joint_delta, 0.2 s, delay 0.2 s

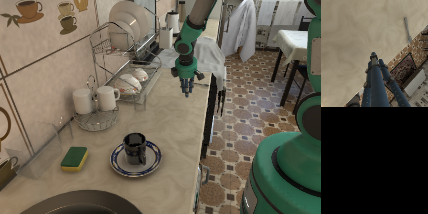R joints 43 17 22 112 -43 23 -12, 439 -493 66, -3 -33 -94, 13 -94 32, 26. Torso joints 158. Camera 326 521 607, 21 -82 -53, -97 -24 0

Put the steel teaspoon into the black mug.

R595557458445796464494500
